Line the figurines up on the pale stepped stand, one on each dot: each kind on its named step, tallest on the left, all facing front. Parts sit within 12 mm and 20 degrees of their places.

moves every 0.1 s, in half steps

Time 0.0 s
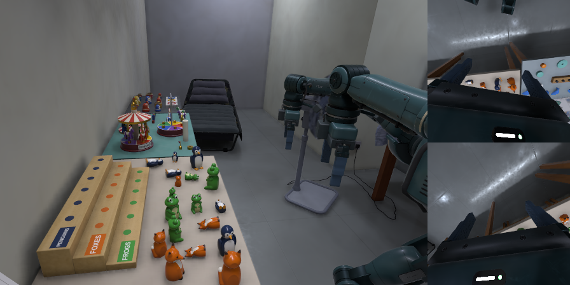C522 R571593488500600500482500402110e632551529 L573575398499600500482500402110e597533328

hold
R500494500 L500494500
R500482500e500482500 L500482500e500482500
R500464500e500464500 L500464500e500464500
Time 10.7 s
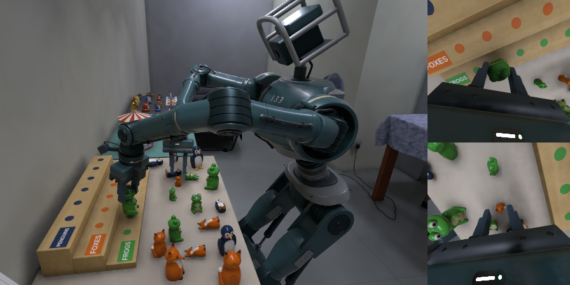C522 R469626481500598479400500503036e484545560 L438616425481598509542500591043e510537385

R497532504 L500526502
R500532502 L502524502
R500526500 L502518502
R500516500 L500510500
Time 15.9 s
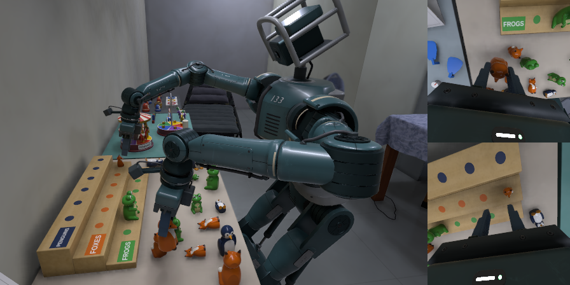C522 R419608487479598498488500599041e481540541 L474604381479598502510500600036e556546347

R588498446500512500500 L417438559500488500500
R590506446500510500500 L405456569500486500500
R590512446500510498500 L396470576500486500500
R590516446500512498500e508474471 L391484579500486500500
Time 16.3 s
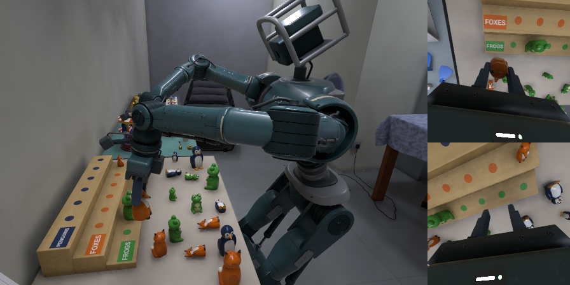C522 R438610476479598499496500600041e483533539 L454595396480598500500500600036e535537359

R588518446500512500500e507476463 L394494577500484502500
R588522446500512500500e506484458 L394504577500484502500
R585528447498512498500e505490454 L394512577500484502500
R580534452498510498500 L398524574500486502500
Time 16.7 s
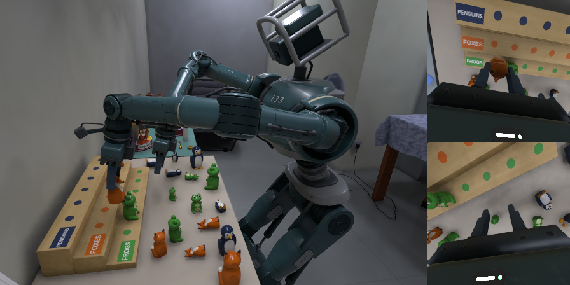C522 R455615465479598501504500600041e484529530 L433596413480598498489499599036e514537379

R573538457500508500500 L406534563498486502500
R557540466500506500500 L432542546498490502500
R537538477500506500500 L456546528500494502500
R518526489 L480534510
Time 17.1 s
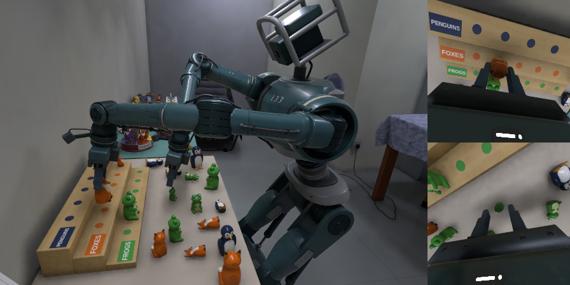C522 R466623459479598502509500600041e484531522 L420604422480598497482500598036e503545398

R507514495 L493520503
hold
hold
R500500500
hold
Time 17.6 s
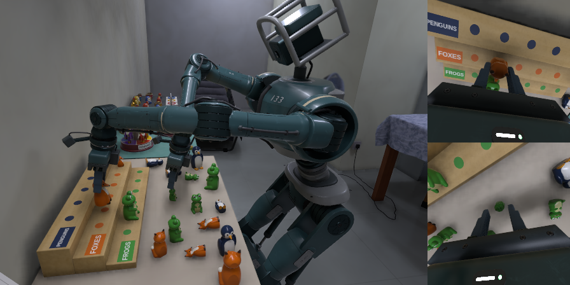C522 R466624458479598502509500600041e484532520 L420606422480598497483500598036e502547399

L500500498
R500508500 L500506500
R500518500 L500514500
R500528500 L502522500
R500532500 L502526500
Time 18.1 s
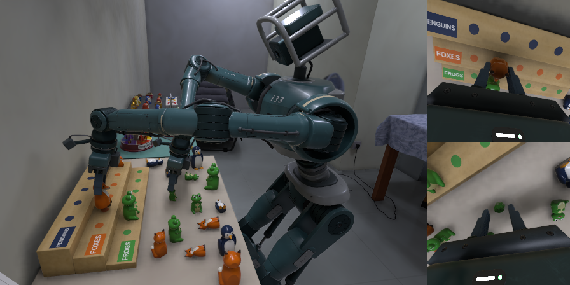C522 R466627458479598502509500600041e484533520 L420608422480598497483500598036e502548399

R500530500 L500524500
R500524502 L500520502
R500516502 L500512502
R500508500 L502506500
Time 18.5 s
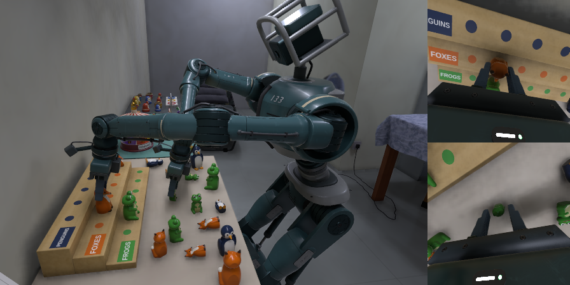C522 R466632459479598502509500600041e483536518 L420613422480598497482500598036e502550399

L500502500
hold
R500500500500500500476 L500502500500500500517
hold
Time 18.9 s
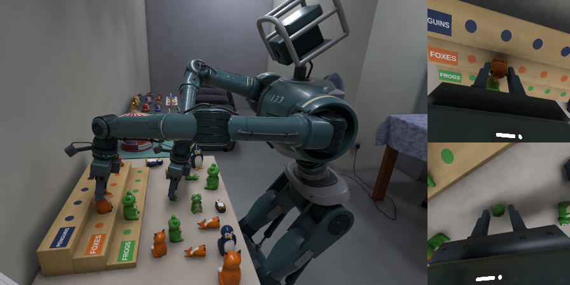C522 R466633459479598502509500600037e483537518 L420613422480598497483500598042e502550399

hold
hold
hold
hold
R500498500500500500491 L500498500
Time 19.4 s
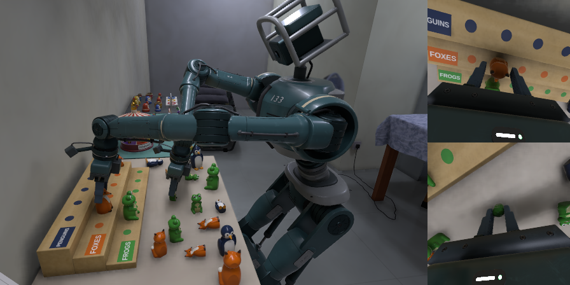C522 R466633459479598502509500600024e483537518 L420613422480598497482500598053e502551399

R500492500 L500490500
R498482502 L500478500
R488466512500498500500 L502450498
R475454524500496500500 L511430498500498500500
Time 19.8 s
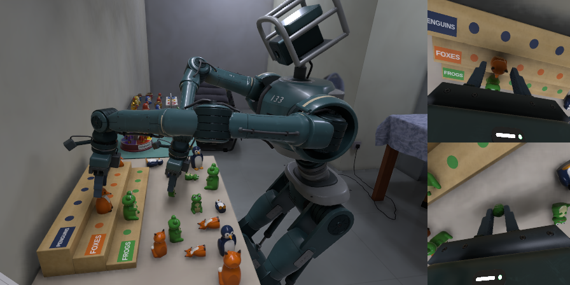C522 R464628460479598502508500600023e483535520 L420606422479598497482500598053e502548398

R460454539498492498500 L538434491500496500500
R445460553500490500500 L570456485500494500503
R438470559500488500500 L592482477500490500500
R435478561500488500500 L603498475500490498500e561462416
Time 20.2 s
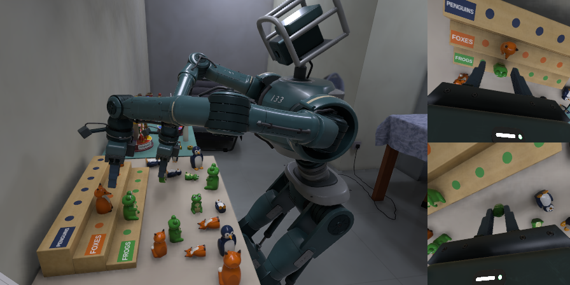C522 R454620471480598500500500600023e483532532 L435598418479598495477500597056e510538385

R433484564500488500500 L611512474500488498500
R433486564502488500500 L613522475500488498500
R432490566502488500500e501508547 L613530473500488498500
R433494564500488502500e502510543 L611538472500490498500
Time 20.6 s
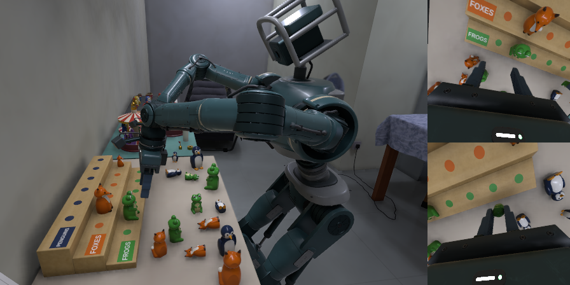C522 R440617484480598498492500600023e483534544 L458603413480598493469500595056e523534370

R433500562500488502500 L602546477500490498500
R437506561500488500500 L592552479500490498500
R447510551500490500500 L566552484
R462514538500492500500 L542548492500496498500
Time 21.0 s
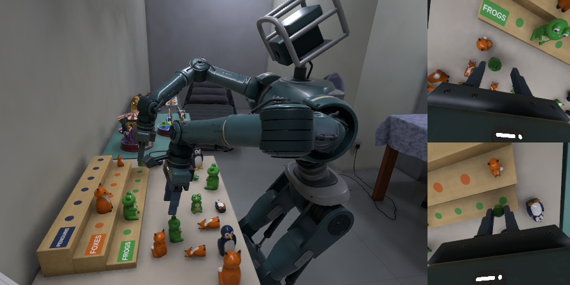C522 R428619496480598496484500599023e483538551 L474613409480598492464500593056e533537360

R478512520 L521534496
R490508508 L509518498
hold
R500500500
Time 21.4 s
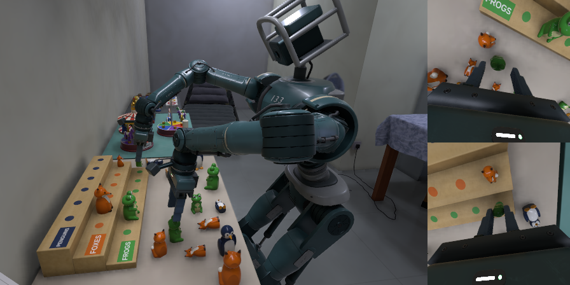C522 R426620498480598496483500598023e483540552 L476617408481598492464500593056e534539359

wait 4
R502500498
hold
hold
hold
R500506500 L500512500
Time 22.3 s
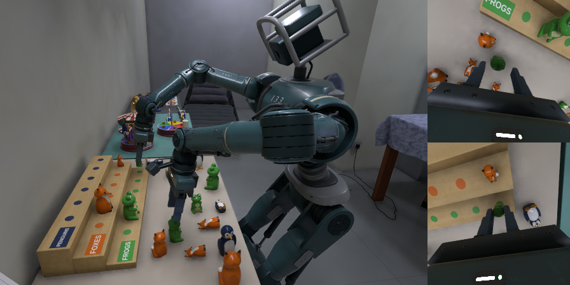C522 R426620497480598496483500598023e483540552 L476616408481598492464500593056e534539359

R500514500 L500524500e496502501
R500524500 L502536500
R500528500 L500540500
R500526500 L502540500
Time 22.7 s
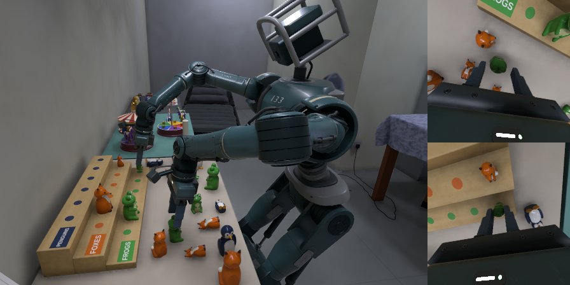C522 R426624497480598496483500598023e482542551 L476623408481598492464500593056e532541360

R500520500 L500532500
R500512500e497516504 L500520500
R500508500500500502517e498516508 L500510500500500500475
Re499510506
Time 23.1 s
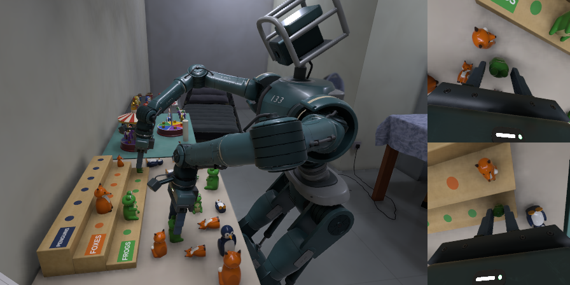C522 R426627497480598496483500598024e481545552 L476628408481598492464500593051e531543360

hold
hold
hold
hold
R500498500 L500498500
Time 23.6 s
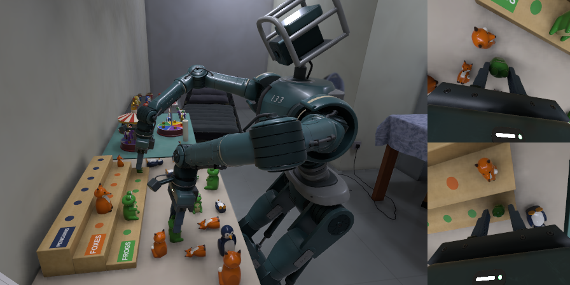C522 R426628497479598496483500598040e481545552 L476628408481598492464500593039e531543360

R500490500 L500490500
R504482501500498500500 L498476502
R518468501497494504500 L491450506
R534458502496490509500 L481424517500502502500
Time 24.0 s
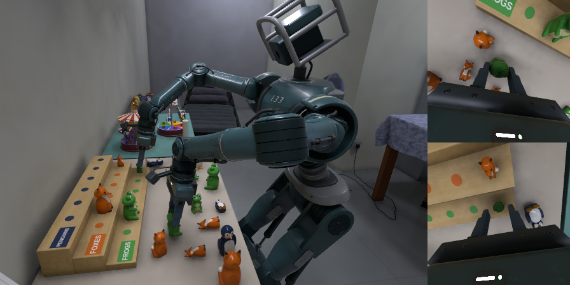C522 R428623497478597494480501598040e482543554 L475621409481598492464500593039e531541360

R554466504493484517500 L466414530500506500500e487458524
R572482506492480521514e532480569 L449414543500508500500
R582498508492478523500e533494572 L437422553500508500500
R582506506492476523500e531518571 L432430558500508500500
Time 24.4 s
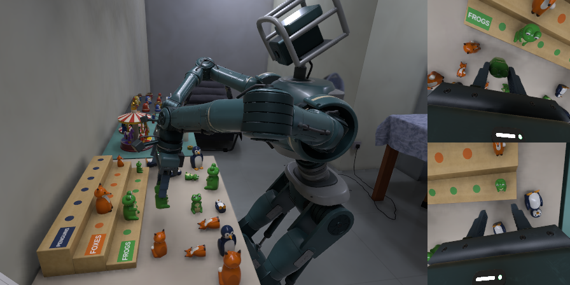C522 R443620499464592485466502594055e489538568 L464604419481598493469500595039e526533367

R578516505492478523500e528532564 L425440563500510500500
R571522503494480521500 L418446568500512502500
R557528503495484517500 L415460573500512502500
R538528501496490511500e510538524 L412476575500512502500
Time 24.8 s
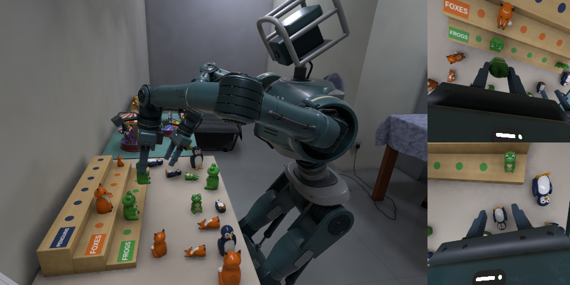C522 R457624499454586476454501589054e493545578 L447594433480598495477500597039e515530382

R520522502499494506500e505536515 L417510570500512502500
R506512501e502522511 L430544558500510502500
Re500508502 L459574533
L484586511
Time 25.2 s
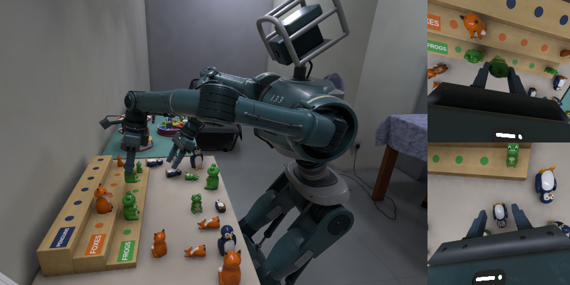C522 R458627499453585475452500588054e494550581 L436603444480598496482500598039e505537398

L498582498
L501564496
L500540498
L500520498
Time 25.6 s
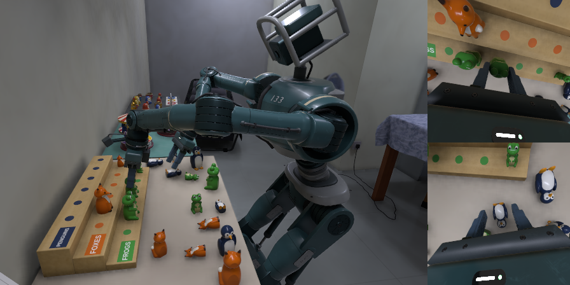C522 R458627499453585475452500588054e494550581 L435615443479598496482500598039e503544398

L500506500
hold
hold
hold
R500512500 L500506500
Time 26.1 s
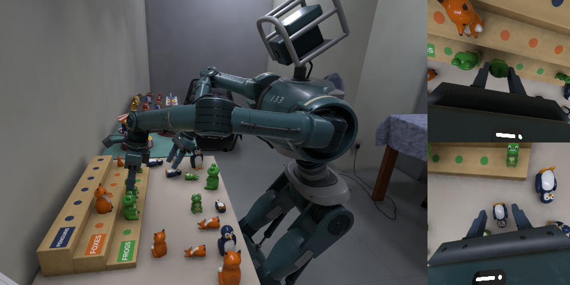C522 R458627499453585475452500588054e494550581 L435616443479598496482500598039e503544398

R502522500500502500500 L500514500
R502536500 L500522500
R502542500 L500526500
R502540500 L502526500
